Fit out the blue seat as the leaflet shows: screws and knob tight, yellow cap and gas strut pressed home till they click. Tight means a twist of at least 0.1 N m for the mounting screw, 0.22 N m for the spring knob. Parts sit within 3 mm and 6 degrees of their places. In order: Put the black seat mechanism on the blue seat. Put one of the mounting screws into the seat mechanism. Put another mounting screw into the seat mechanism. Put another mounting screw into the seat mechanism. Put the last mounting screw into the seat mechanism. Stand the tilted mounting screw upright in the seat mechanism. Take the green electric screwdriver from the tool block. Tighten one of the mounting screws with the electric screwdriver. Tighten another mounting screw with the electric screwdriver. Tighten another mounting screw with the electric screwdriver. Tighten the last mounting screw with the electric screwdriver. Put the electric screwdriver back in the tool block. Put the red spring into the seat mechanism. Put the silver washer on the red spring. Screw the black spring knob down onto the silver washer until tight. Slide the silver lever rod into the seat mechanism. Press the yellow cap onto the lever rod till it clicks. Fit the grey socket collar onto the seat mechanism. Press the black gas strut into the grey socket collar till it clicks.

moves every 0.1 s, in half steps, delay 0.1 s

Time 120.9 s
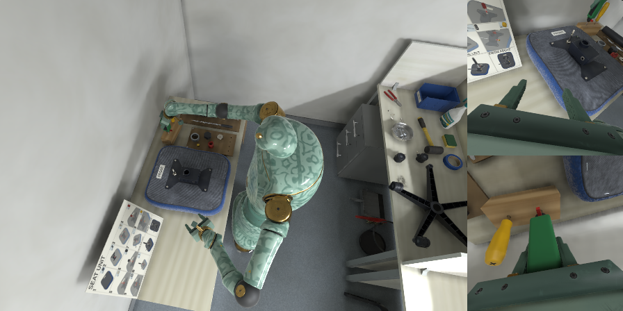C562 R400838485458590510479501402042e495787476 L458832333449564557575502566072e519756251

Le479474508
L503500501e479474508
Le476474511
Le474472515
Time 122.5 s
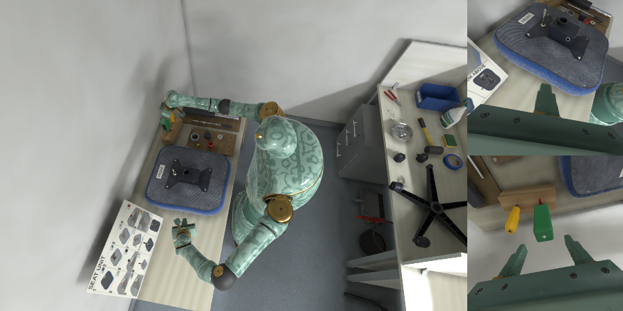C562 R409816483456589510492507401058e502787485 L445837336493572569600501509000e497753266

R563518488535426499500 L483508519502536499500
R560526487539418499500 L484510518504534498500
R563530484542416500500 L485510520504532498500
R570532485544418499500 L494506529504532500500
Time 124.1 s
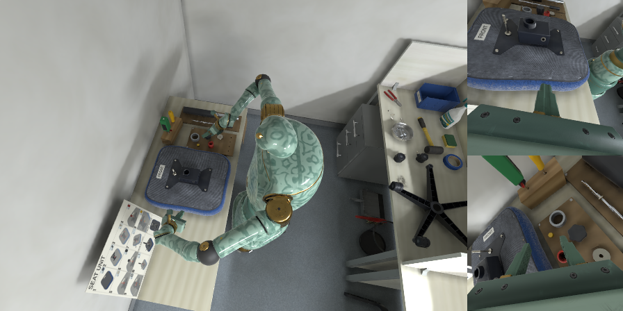C562 R471843470434575501530525592058e551770517 L442840346526568569594500465000e484762285

R567530487545448506500
R548542489533462504500
R510560493519478502500
R492552497509488500500
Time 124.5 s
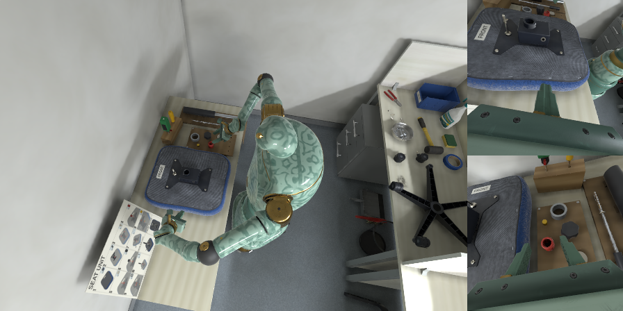C562 R480853468431573500501501600058e554773516 L442840346526568569594500465000e484762285

R493522499503496501500
hold
hold
hold
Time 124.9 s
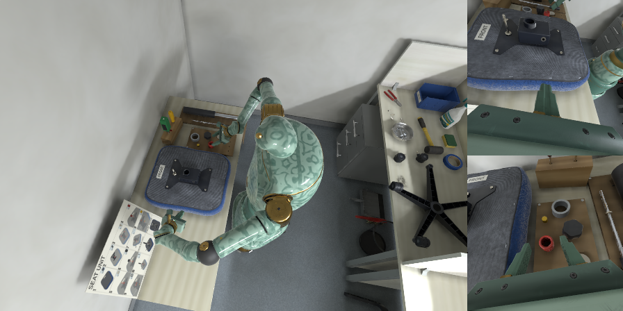C562 R479856467431572499499500600058e554776515 L442840346526568569594500465000e484762285

R500500500
hold
L500500500
hold
L500500500
hold
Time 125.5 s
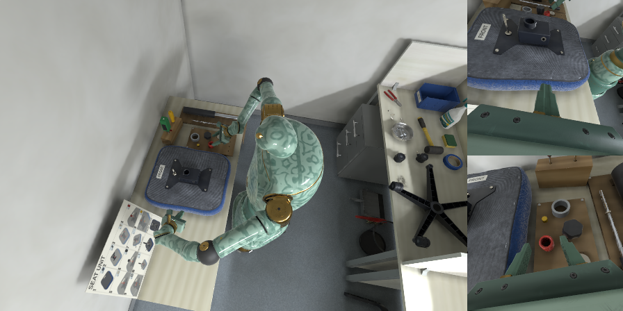C562 R479856467431572499499500600058e554776515 L442840346526568569594500465000e484762285

hold
R489526501
R478552499499500498500
R477552498
R484540499
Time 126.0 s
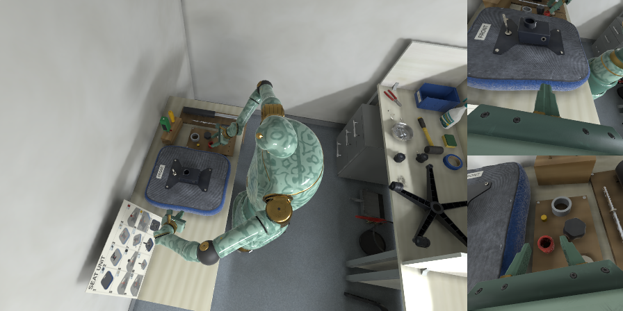C562 R476862467431573499499500600058e554781513 L442840346526568569594500465000e484762285

R493522499
R499506498
hold
R500498500500500500460
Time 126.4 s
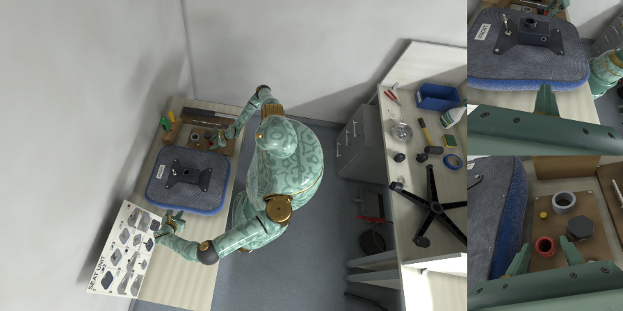C562 R474867467432573499499500600058e553786511 L442840346526568569594500465000e484762285

R500498500500498500460
R502500499500498500460
R501500502500500500490
R501500502500502500490
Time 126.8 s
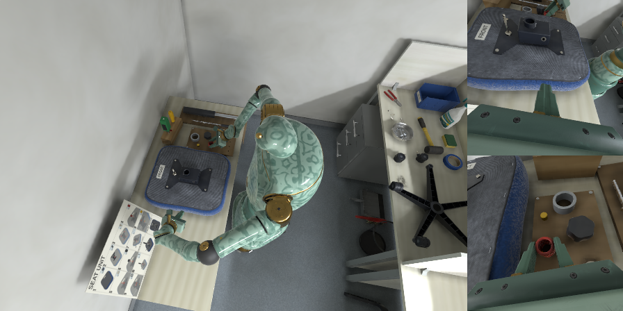C562 R474867467432573498498501600034e553786511 L442840346526568569594500465000e484762285

R500500500502500499490
hold
R502500499500500500500
hold
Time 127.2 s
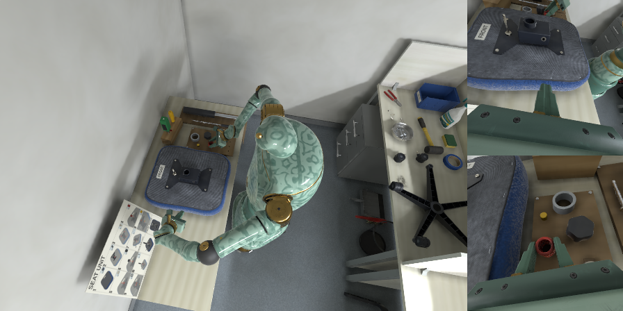C562 R474867467432573499498500600034e553786511 L442840346526568569594500465000e484762285

hold
hold
R500470500
R497440499
R483422483500498500500
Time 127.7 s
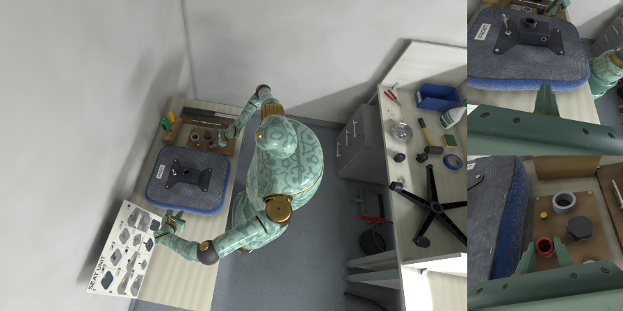C562 R474863467432573499498500600034e553782513 L442840346526568569594500465000e484762285

R470418463500496500500
R456424448500494500500
R444436438500494500500
R440444433500494500500
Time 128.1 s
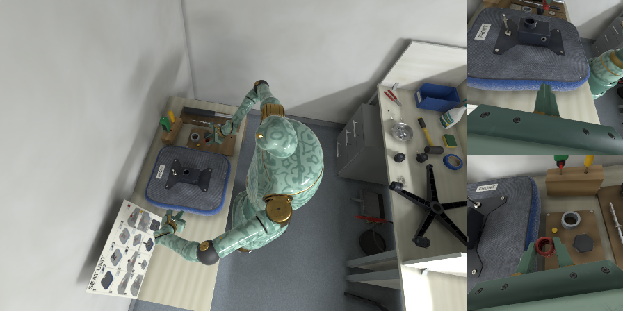C562 R468848460432573497496500600034e548780513 L442840346526568569594500465000e484762285

R439446431498492501500
R438448430499492503500
R438450430501494502500
R438454430500494500500
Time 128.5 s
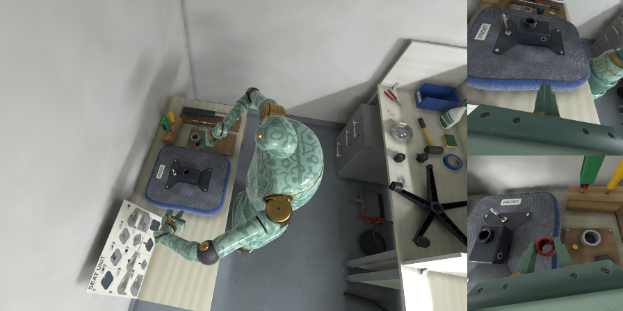C562 R452835443432573493490500599034e532792503 L442840346526568569594500465000e484762285

R437460426500494500500
R434470425500494500500
R431478424498494501500
R431490424498494501500
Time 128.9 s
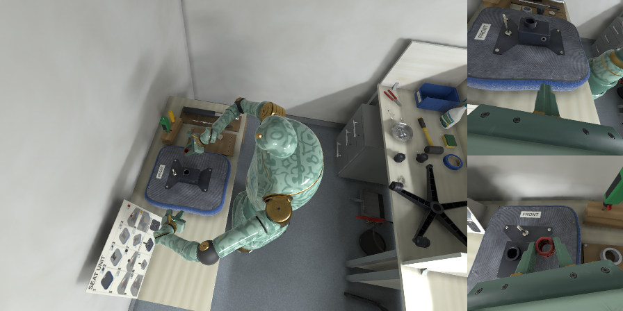C562 R440828429433573491486499599034e519797492 L442840346526568569594500465000e484762285

R434502425501494502500
R439514431501496502500
R452522445498496501500
R475516470
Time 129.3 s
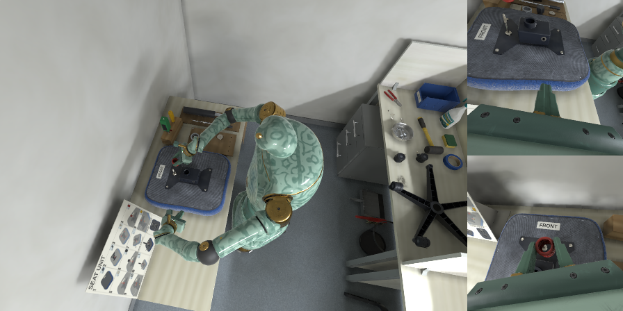C562 R425828412433573488482499598034e506799476 L442840346526568569594500465000e484762285

R495506494
hold
hold
hold
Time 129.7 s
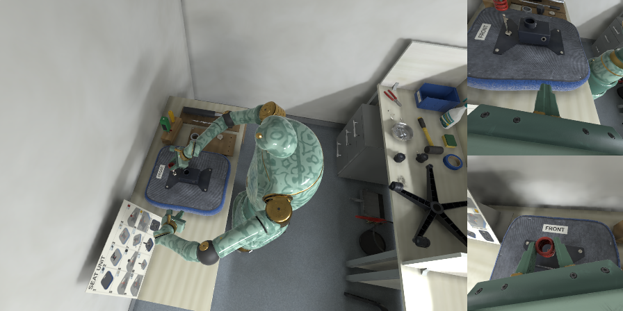C562 R422830408433573487480500598034e503799472 L442840346526568569594500465000e484762285

hold
R500506500
R498516501501502502500
R498528501
R500536500
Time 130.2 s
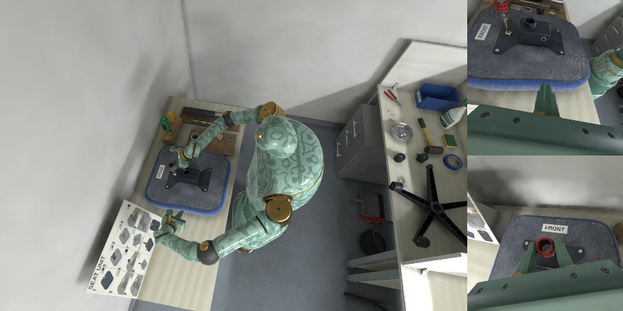C562 R421832408432573487481499598034e504800472 L442840346526568569594500465000e484762285

R502540499
R503542501
R502540499
R502538499
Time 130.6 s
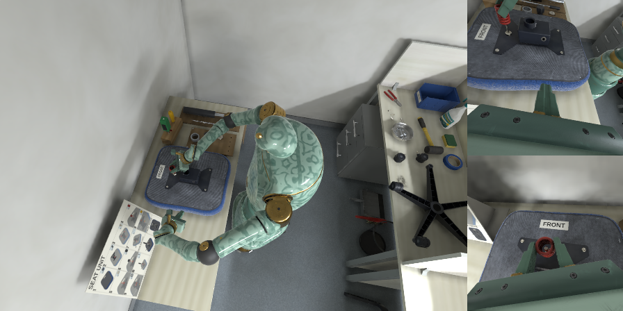C562 R421841408432573488481499598034e506802471 L442840346526568569594500465000e484762285

R501522502
R501506502
hold
hold
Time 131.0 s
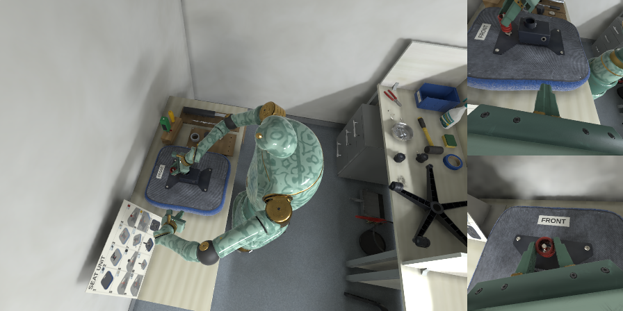C562 R421846408432573488481499598034e506803470 L442840346526568569594500465000e484762285

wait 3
R503496501
hold
hold
R500500500
hold
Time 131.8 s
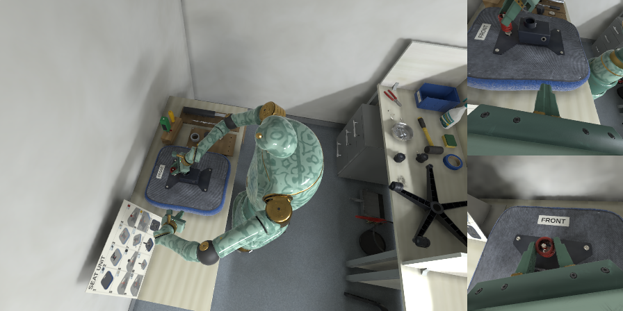C562 R421846409432573488481499598034e506803470 L442840346526568569594500465000e484762285

R500502500
R500508500
R503512501
R503514501
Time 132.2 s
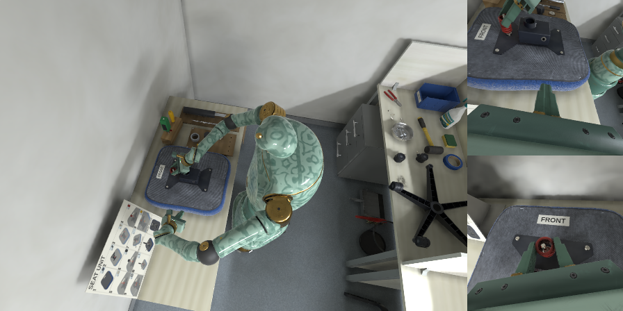C562 R421848409432573488481499598034e507803470 L442840346526568569594500465000e484762285

R503510501
R501506502
R499500503500500500514
hold
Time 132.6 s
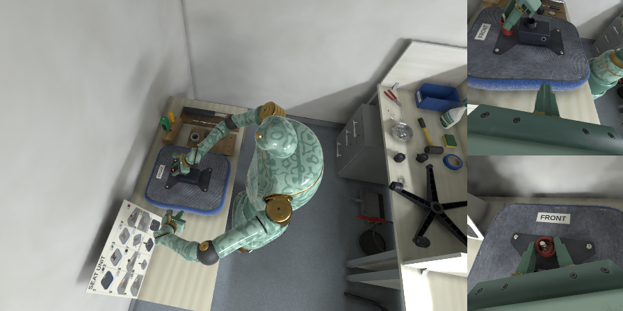C562 R421849408432573487481500598034e507804469 L442840346526568569594500465000e484762285

R501498502
hold
R506488499
R516468501
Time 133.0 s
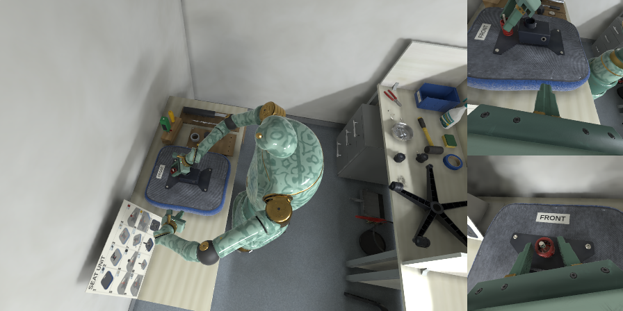C562 R422848409432573487481499598048e507804470 L442840346526568569594500465000e484762285

R521456503e509500514
R524452504
R533458520502502499512
R551470547500506500500
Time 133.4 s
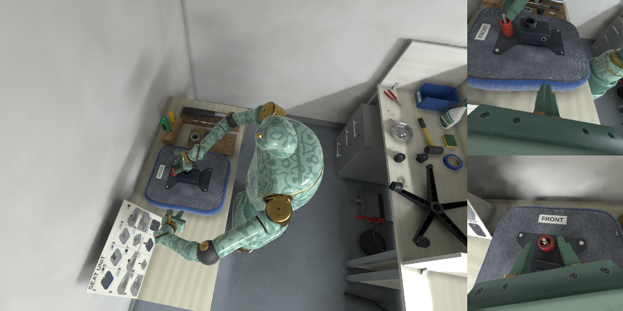C562 R426840410432572487481499598048e509803473 L442840346526568569594500465000e484762285

R565482569501508502500
R569494576501508502500
R569506576501510502500
R568516574500512500500
